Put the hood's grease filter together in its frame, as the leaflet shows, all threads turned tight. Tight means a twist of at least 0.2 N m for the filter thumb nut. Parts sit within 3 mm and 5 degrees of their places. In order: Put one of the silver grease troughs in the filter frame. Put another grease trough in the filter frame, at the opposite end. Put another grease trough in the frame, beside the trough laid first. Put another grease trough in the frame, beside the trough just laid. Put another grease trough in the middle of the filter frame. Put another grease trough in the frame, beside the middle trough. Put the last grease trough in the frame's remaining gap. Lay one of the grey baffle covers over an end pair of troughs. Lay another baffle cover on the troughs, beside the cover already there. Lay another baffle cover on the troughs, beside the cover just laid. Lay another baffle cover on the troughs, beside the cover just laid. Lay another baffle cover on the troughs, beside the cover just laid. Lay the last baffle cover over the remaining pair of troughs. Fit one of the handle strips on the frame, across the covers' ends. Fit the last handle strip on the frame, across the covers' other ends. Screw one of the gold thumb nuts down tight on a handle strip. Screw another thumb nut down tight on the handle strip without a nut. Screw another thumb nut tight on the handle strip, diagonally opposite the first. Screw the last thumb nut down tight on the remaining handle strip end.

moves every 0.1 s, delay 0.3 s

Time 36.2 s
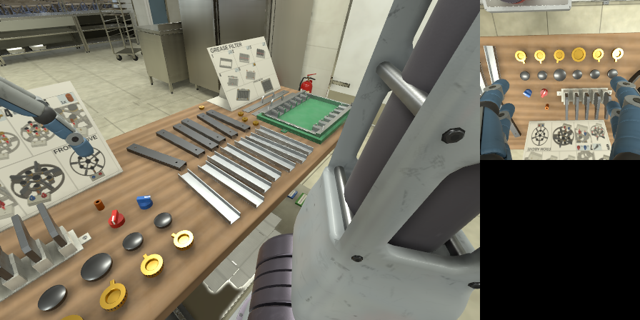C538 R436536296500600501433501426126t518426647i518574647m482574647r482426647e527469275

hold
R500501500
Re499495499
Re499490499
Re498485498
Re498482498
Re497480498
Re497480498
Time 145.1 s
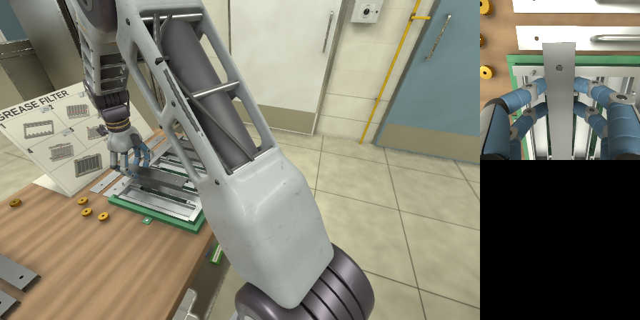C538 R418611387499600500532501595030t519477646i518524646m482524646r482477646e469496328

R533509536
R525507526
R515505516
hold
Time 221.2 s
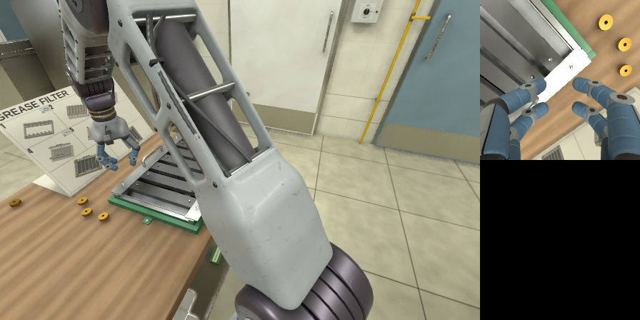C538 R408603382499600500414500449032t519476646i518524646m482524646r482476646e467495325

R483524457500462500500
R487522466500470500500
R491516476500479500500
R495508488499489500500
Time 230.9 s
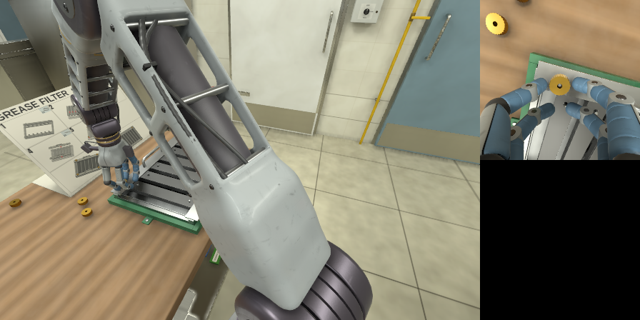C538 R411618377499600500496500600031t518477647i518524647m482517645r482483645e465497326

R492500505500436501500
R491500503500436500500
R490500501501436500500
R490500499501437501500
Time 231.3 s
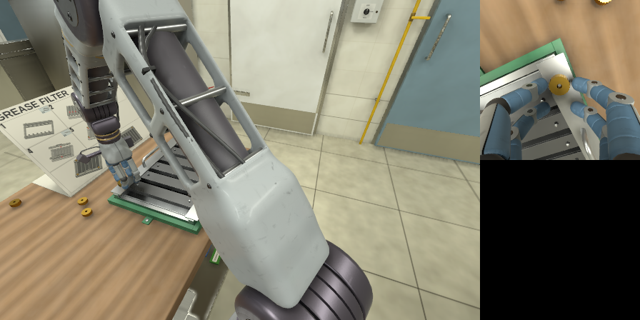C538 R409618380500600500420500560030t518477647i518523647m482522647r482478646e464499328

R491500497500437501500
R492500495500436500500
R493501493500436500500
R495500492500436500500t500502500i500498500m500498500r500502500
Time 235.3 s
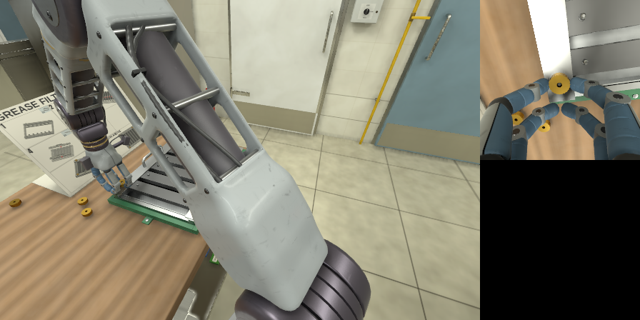C538 R404618372500600500588500453024t518480647i518520647m482509644r482491643e461499324

R501500500500497500500t500499500i500501500m500509502r500491502
R504500500500478500500
R507500499500454501500i500499500m500504501r500497501
R509500500500440501500r500498501
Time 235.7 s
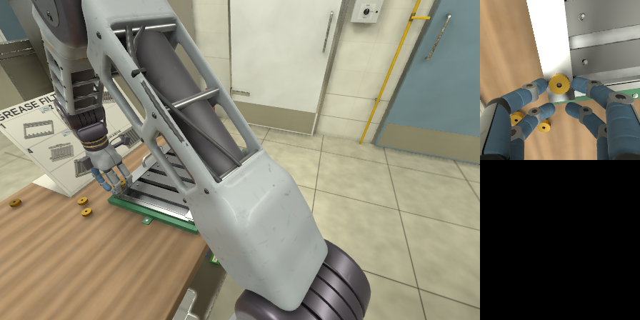C538 R404618373500600500588500453031t518476647i518524647m482516645r482484645e461499324

R510499501500437501500
R509499504501437500500
R508500505501436500500
R507501507500436500500
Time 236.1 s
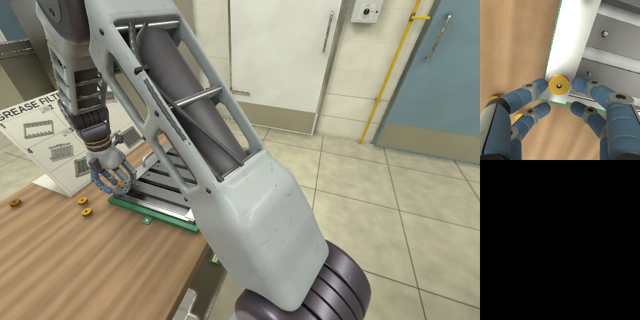C538 R406618372500600500600500503031t518477647i518523647m482522646r482478646e463498324

R506500508500436500500
R503500509500436501500
R501500509500436501500
R499500510500437500500
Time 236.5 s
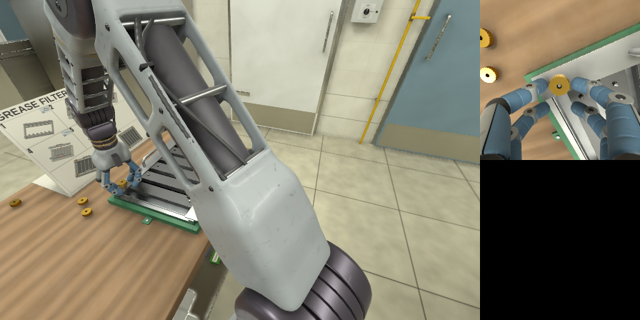C538 R410618374500600500560500580030t518477647i518523647m482523646r482478646e465497325

R497500509501437500500
R495500508501436500500
R494500507500436500500
R492500506500436500500
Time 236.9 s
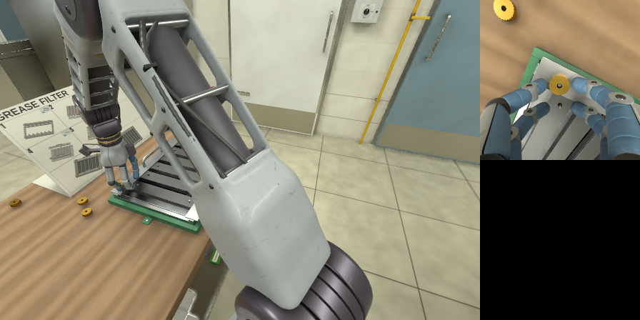C538 R411618378500600500476500597030t518477647i518523647m482523646r482478646e465498327

R491500504500436501500
R490500501500436501500
R490500499500437500500
R491500497500437500500
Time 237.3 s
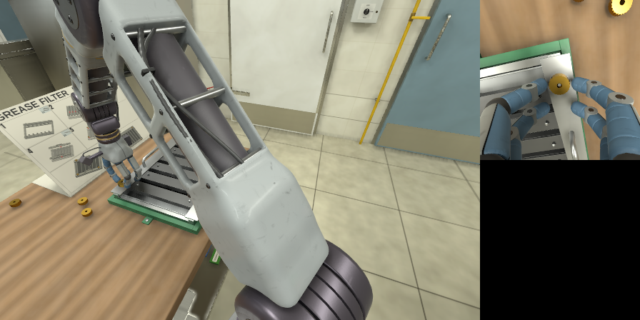C538 R408618381500600500409500542030t518477647i518523647m482523646r482478646e463500328

R491500495500436501500
R493501493500436501500
R494500492501436501500t500502500i500498500m500499500r500501500
R497500491501437500500t500506500i500495500m500496500r500505500
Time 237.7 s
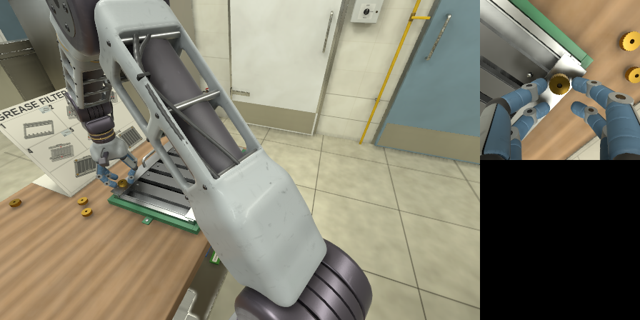C538 R404618381500600500410500456030t518477647i518523647m482523646r482478646e461502329

R499500490501437500500i500495500
R501500490500436500500t500505500i500495500m500496500r500505500
R502499491500441501500t500506498i500492498m500494498r500506498
R501500497500481500500t500519492i500475489m500477490r500523490
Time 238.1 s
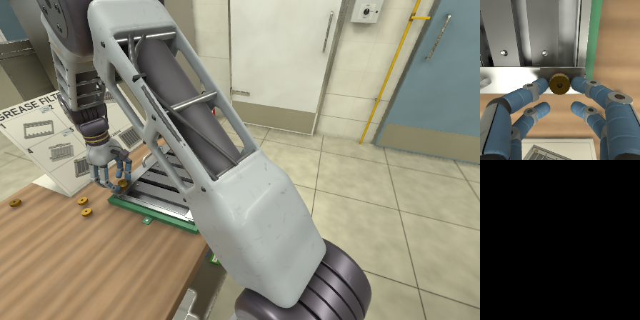C538 R402618378500600500478500402026t518479647i518521647m482522646r482479646e460502327

R499500504500528500500t500528485i500463479m500466481r500534480
R498500509500557500500t500524488i500470484m500477488r500523488
R500500510500563500500t501516493i500480491m500494497r500506497
R502500510499564499500t501509496i500488495m500502501r500498501
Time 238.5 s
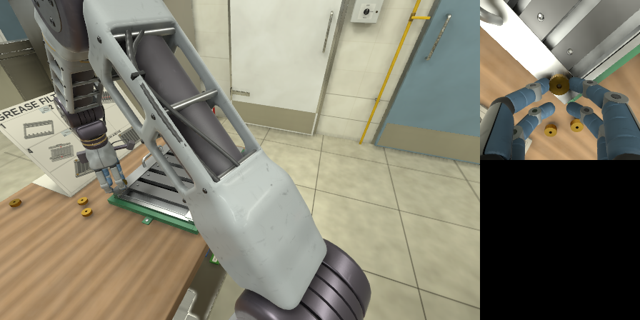C538 R402618375500600500544500410020t518481647i518518647m482512644r482489644e460500325

R504500509499564499500i500487495
R506500507500564500500t500510496i500486494m500500501r500501500
R507499506500564500500t500513495i500481492m500495498r500505498
R509499504500564500500t500518493i500476490m500489495r500511495
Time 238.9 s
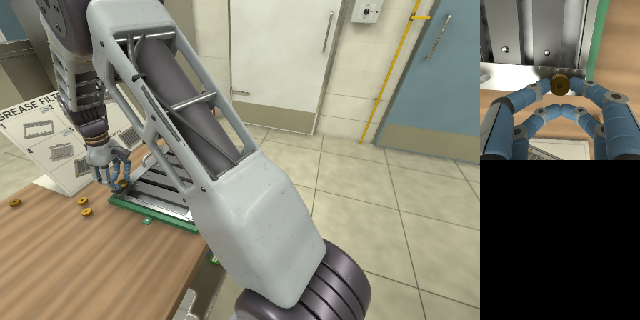C538 R402618379500600500464500407019t518483646i518518646m482507641r482494642e460502327

R509500503499564499500r500510495
R510499500500563499500
R509500498500563500500t500516494i500478491m500492497r500507497
R509499496500564500500t500514495i500481493m500495498r500505498
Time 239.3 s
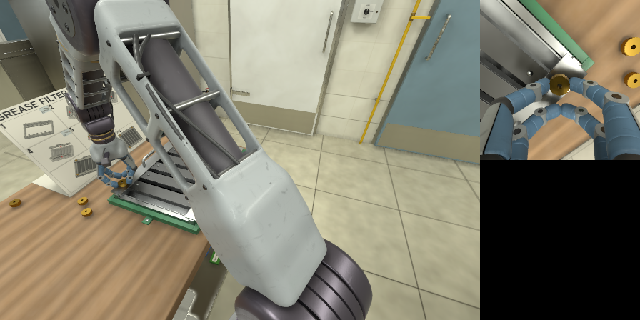C538 R405618381500600500405500470019t518482646i518518646m482507642r482495642e462501328

R508500495499564500500t500512495i500482493m500497499r500503499
R506500493499564499500t500511496i500485495m500499500r500501500
R504500492500564499500t500510497i501487496m500501501r500499501
R502500491500564500500t500509497i501489496m500502501r500498501
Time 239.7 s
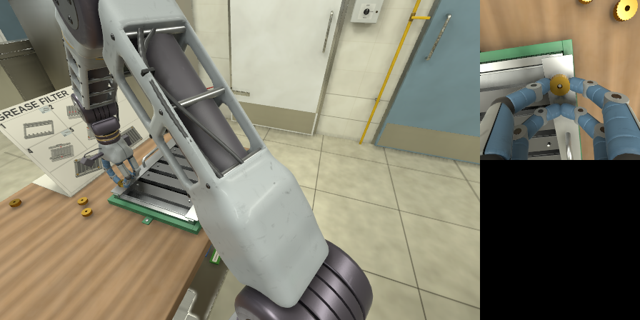C538 R409618380499600500417499555019t518482647i518518646m482506642r482495642e464500328

R501499490500564500500t500508497i501491497m500503501r500497501
R498500490499564500500t500506498i501493498m500505502r500495502
R496500491499563499500t500505499i501495499m500506502r500494502
R495500493500563499500t500506498i501493498m500503501r500497501
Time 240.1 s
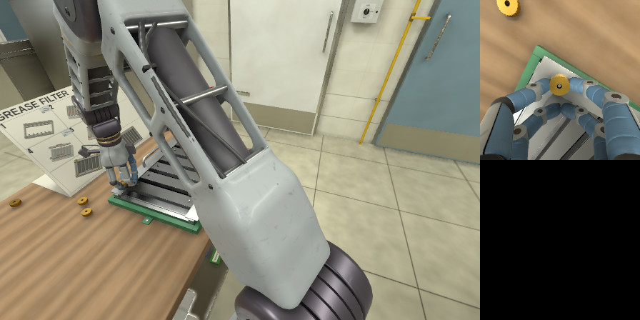C538 R411618377500600500491500600020t518482647i518518646m482508643r482493643e465498326

R493500494500564499500i501492498
R492500495500564500500i501492498
R491500497500564500500t500505498i501495498
R491500500500564500500t500502499i500498499
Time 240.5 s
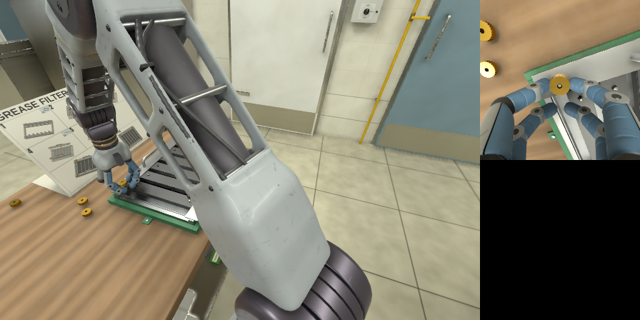C538 R409618374500600500571500570021t518481647i518519647m482513645r482488645e464497324

R491501501500561500500t500499500i500501500
R494500502500541500500m500501500r500499500
R497500501500518500500t500499500i500501500m500502500r500498500
Rt500499500i500501500
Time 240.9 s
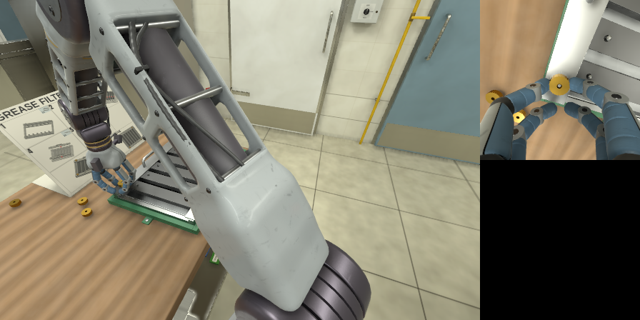C538 R406618372500600500599500488021t518481647i518518647m482513645r482488645e462498324

Rt500497500i500503500m500504500r500496500
Rt500496500i500505500m500506501r500493501
Rt500498499i500503499m500506501r500493501
Ri500501499m500505501r500494501
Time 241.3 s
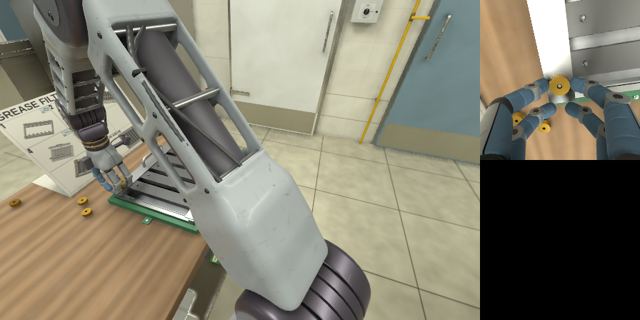C538 R404618373500600500588501453025t518479647i518520647m482515645r482487645e461499324

R503500499500485500500i500499500r500496501
R506500498500461500500m500502501
R509500499500443500500
R509500500500437500500
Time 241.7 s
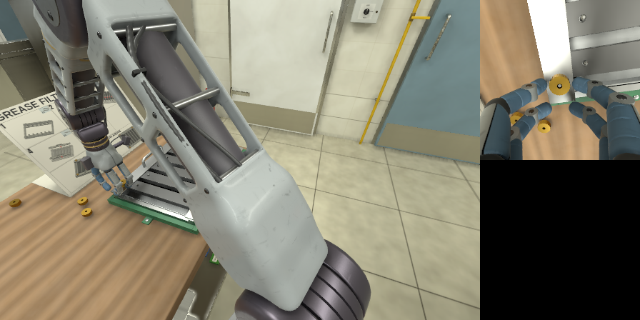C538 R404618373500600500588501453031t518476647i518524646m482520646r482480646e462499324

R509500502500436500500m500501500
R508500504500436501500
R507500506500437501500
R506500507500437500500
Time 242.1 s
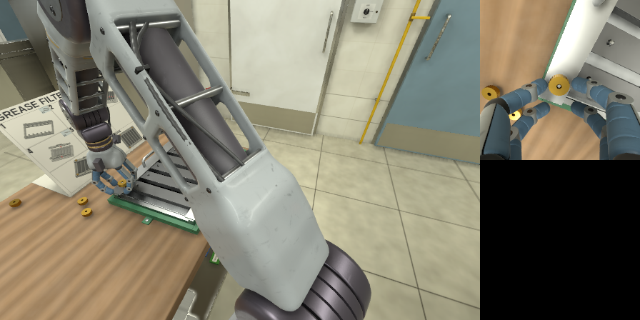C538 R407618372500600500598500519030t518477646i518523647m482522647r482478646e463497324

R504500509500436500500
R502500510500436500500
R500500510500436501500
R497500509500436501500
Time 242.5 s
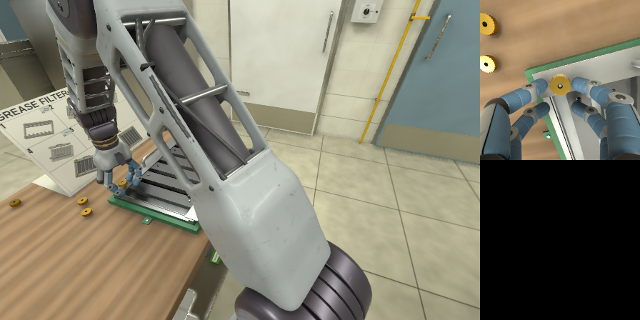C538 R410618374500600500547500588030t518477646i518523647m482523647r482478646e465497325

R495500509500437501500
R494500507501437500500
R493500506501436500500
R491500504500436501500
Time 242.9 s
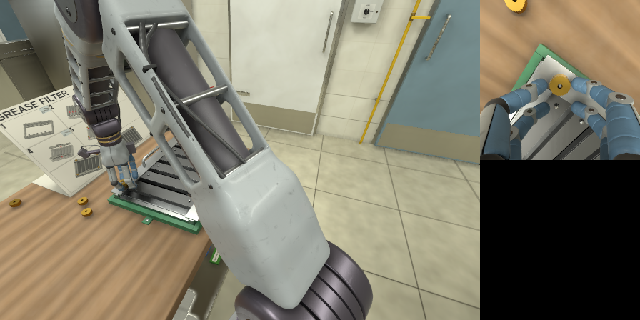C538 R410618378500600499461500592030t518477646i518523647m482523646r482478646e464498327

R490501502500436501500
R490500500500437500500
R491500497500436500500
R492500496500436500500
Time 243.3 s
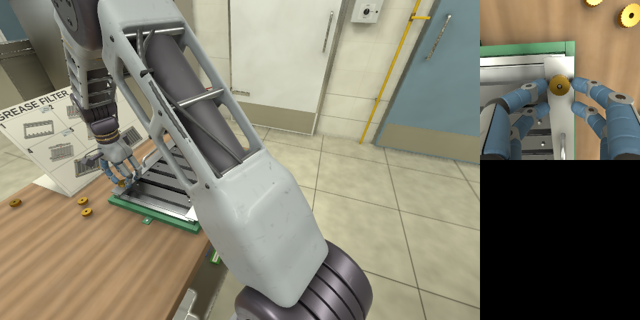C538 R407618381500600500404500527030t518477646i518523647m482523646r482478646e463501329

R493500494500436501500
R494500492500437501500
R496500491500437501500t500503500i500496500m500497500r500503500
R498500490501437501500t500505500i500495500m500495500r500504500
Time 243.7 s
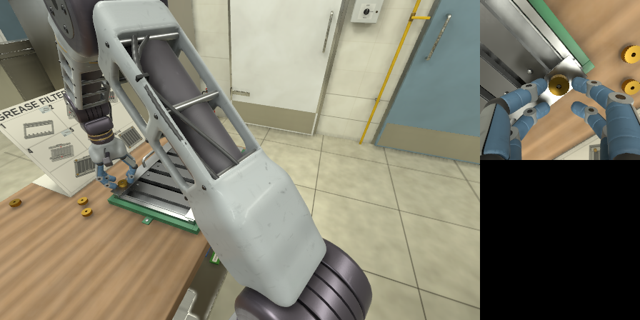C538 R404618380500600500418500442030t518477646i518523647m482523646r482478646e461502328

R500500490501436501500i500495500r500504500
R502499491500437500500t501500500i500496500m500496500r500504500
R501500495500467500500t500511496i500485494m500486495r500514495
R499500502500515500500t500524488i500467482m500469483r500531483
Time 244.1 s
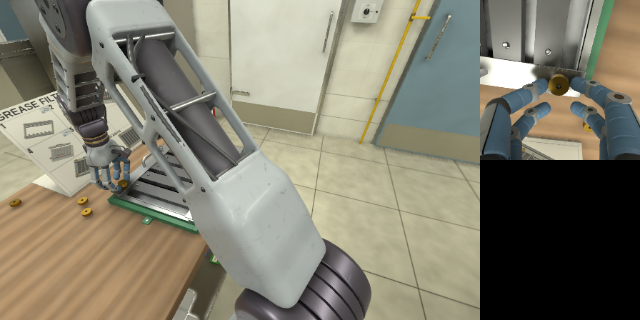C538 R402618377500600500493500400025t518479646i518520647m482521646r482480646e460501326

R498500508500550500500t500534480i500456469m500459471r500541471
R499500510500562499500t500531483i500459474m500472481r500528481
R501499510500563499500t500530485m500474484r500526484
R503499509500563499500i500460475
